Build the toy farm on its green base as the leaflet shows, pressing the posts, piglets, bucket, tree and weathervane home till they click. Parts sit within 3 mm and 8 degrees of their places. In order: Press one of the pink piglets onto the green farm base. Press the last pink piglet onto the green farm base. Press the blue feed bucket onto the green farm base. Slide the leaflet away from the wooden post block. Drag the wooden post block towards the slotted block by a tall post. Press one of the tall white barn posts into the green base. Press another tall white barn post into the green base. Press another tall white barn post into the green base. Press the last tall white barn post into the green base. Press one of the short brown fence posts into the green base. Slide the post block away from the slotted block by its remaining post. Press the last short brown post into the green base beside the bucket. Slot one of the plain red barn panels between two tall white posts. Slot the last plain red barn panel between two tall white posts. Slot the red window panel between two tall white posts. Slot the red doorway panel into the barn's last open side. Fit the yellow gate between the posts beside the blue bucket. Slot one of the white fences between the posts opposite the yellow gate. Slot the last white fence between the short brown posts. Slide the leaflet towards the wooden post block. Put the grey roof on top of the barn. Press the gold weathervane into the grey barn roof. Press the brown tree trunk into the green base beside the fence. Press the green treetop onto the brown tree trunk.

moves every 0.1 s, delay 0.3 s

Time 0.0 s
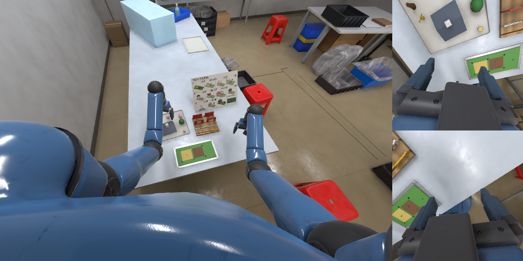C558 R581692363500600500597500477094e567638284 L453672384500600500597500477094e453639308

hold
B501501496
B503505487
R500500500 L500500500 B505510474
B508514462
B510518452
B512521442
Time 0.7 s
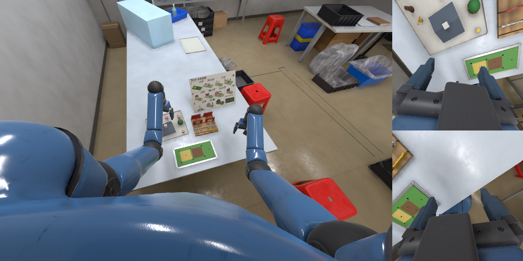C558 R581692363500600500597500477094e567638285 L453672384500600500597500477094e452639308

B514523434
B516525430
B516526427
B516526426
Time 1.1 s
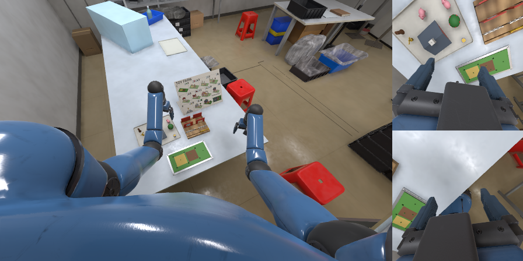C558 R581692363500600500597500477094e567637285 L453672384500600500597500477094e452639306

B515526429
B514524434
B513521439
B511518448
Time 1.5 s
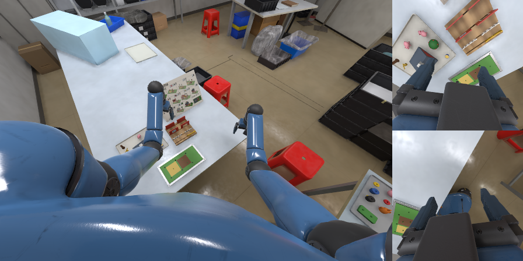C558 R581692363500600500597500477094e567637285 L453672384500600500597500477094e452639306

B509515458
B506511470
B503506483
hold
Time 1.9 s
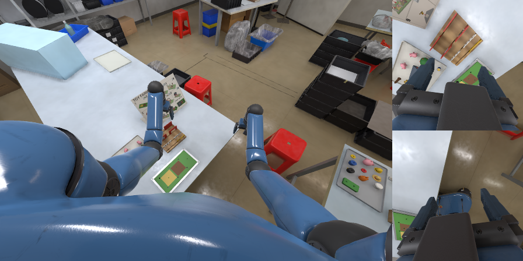C558 R581692362500600500597500477094e567637284 L453672384500600500597500477094e453639306

hold
hold
hold
hold
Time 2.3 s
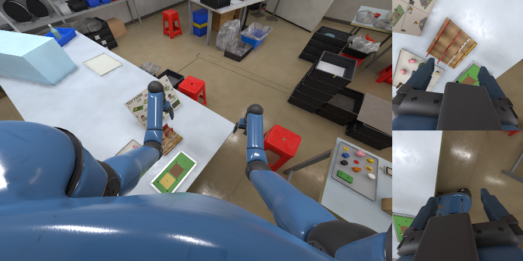C558 R581692362500600500597500477094e567637284 L453672384500600500597500477094e453639308

hold
hold
hold
hold
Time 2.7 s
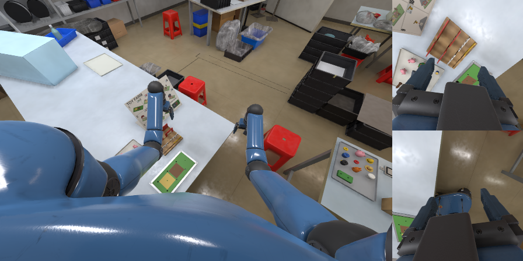C558 R581692363500600500597500477094e567637284 L453672384500600500597500477094e453639308

L500495501506500500500
L496493501511498500460
L481504493506488500460
L466518486498477499460
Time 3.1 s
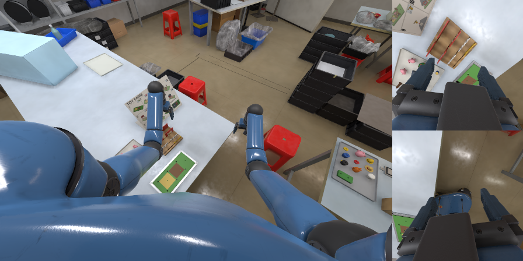C558 R581692363500600500597500477094e567637284 L453672384500600502597500477094e453639308

L458527483494472498500
L457532482492472498460
L458534482495472499468
L458535483498472500500
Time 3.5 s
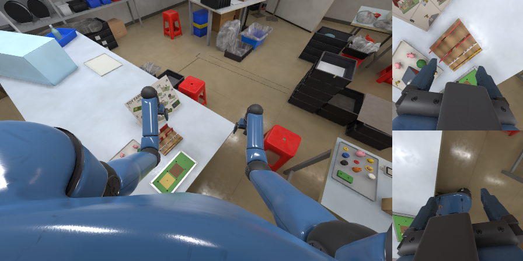C558 R581692363500600500597500477094e567637284 L442676381500600506600500501078e450642302

L459535483500473501500
L460534483500473501500
L460536483500473500500
L460537485501473500500
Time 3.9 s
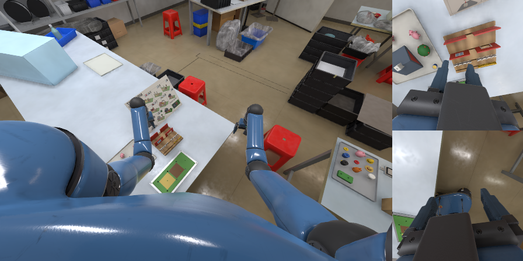C558 R581692362500600500597500477094e567637284 L423691373501600500590500543038e444644297

L460537485501474501500
L461537485500475501500
L463536486500475501500
L465534487500477501500
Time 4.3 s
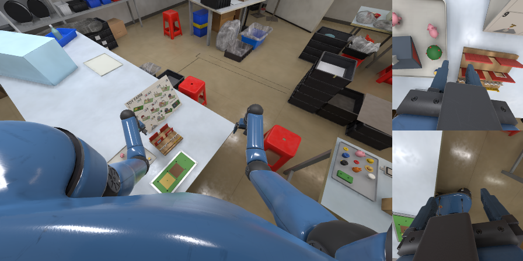C558 R581692363500600500597500477094e567638284 L405708366501600500565500576038e438645293

L474525490500483501500
L484515494501489501500
L492507498
L498502499500499500500
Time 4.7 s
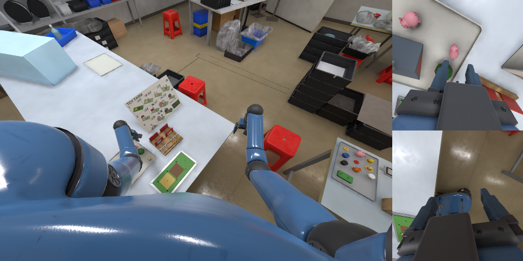C558 R581692363500600500597500477094e567638284 L389724360500600499533501594038e431643295

hold
hold
hold
hold
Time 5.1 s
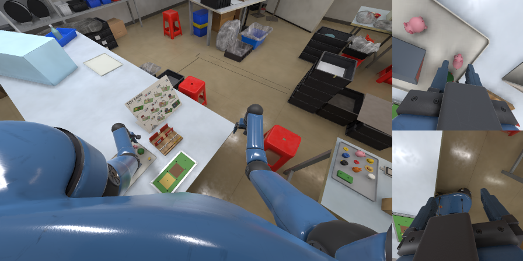C558 R581692363500600500597500477094e567638284 L386727359500600500526500596038e428642296

L499507501
L498515501500501500500
L498517501
L499516500
L500509500
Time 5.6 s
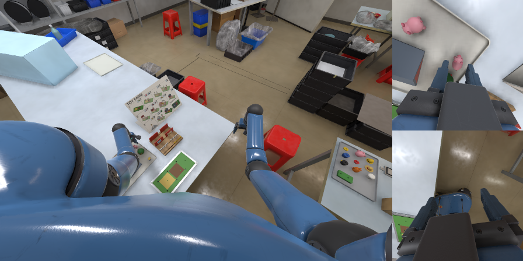C558 R581692363500600500597500477094e567637284 L386729359500600500527500596038e428641297

hold
hold
L500500500500500500462
L500500500
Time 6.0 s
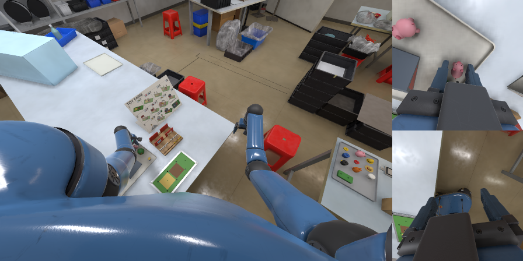C558 R581692362500600500597500477094e567637284 L386735359500600500527500596038e425638300

hold
hold
hold
hold
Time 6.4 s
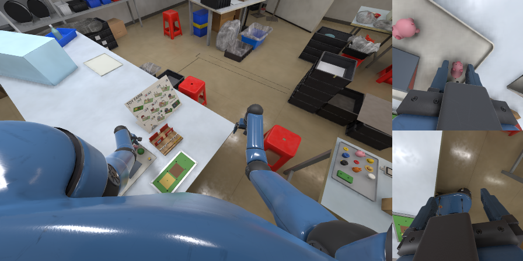C558 R581692363500600500597500477094e567637284 L386735359500600500527500596038e425638301

hold
hold
hold
hold
L500491500
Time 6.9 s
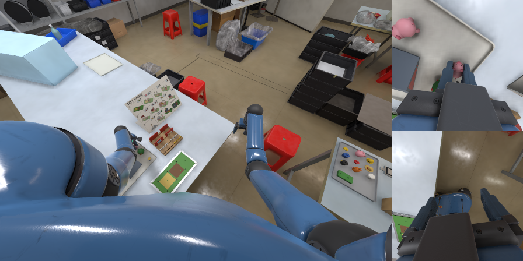C558 R581692363500600500597500477094e567637284 L386735359500600500527500596022e425638301

L501481500501501500500
L509472496500506500500
L519466491500512500500
L532465486500519500500
L542469482499525500500
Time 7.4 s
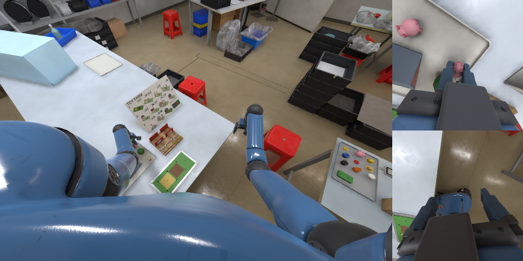C558 R581692362500600500597500477094e567637284 L386729359500600500529500596022e427640298

L548480478499530500500
L551492474499533499500
L551500471499535499500
L549504468500536499500
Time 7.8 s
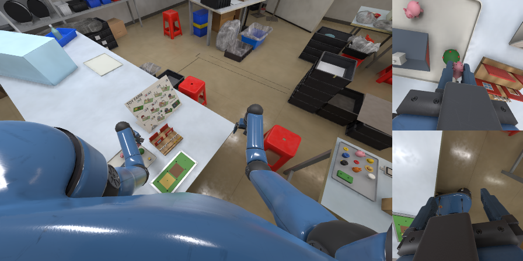C558 R581692363500600500597500477094e567637284 L401715353499600501558500581022e438649284

L547508464500535499500
L544511462500535500500
L540513459500535500500
L536514456499534499500
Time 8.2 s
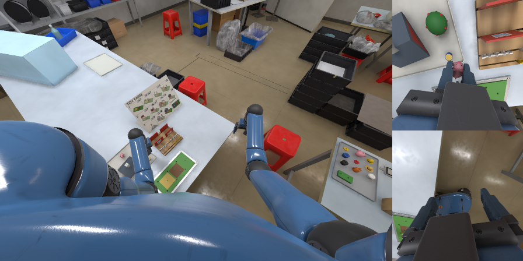C558 R581692363500600500597500477094e567637284 L423715339500600500592500540022e450653266

L533515454500534499500
L531516453500533500500
L528516453500532500500
L524514456500530499500
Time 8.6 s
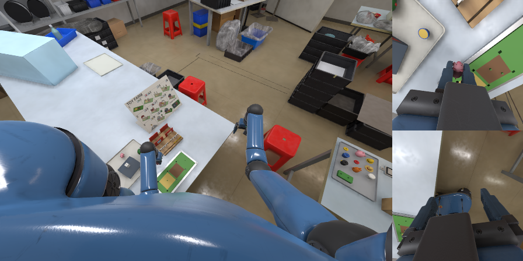C558 R581692363500600500597500477094e567637284 L441721320500600500599500488022e456653245

L518511466500522499500
L512507478500514500500
L505504490
L501501498
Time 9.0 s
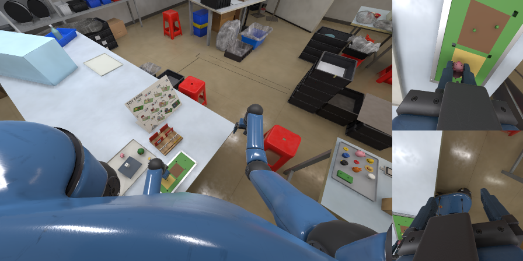C558 R581692363500600500597500477094e567637284 L452727300500600500583500444022e455647225

hold
hold
L501503499
L501507498
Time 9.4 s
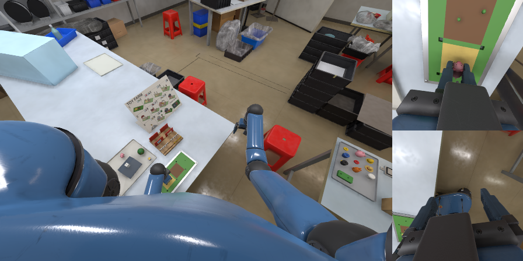C558 R581692363500600500597500477094e567637284 L454729296500600500578500437022e452645220

L500509499
L500509500
L500508500
L500509499
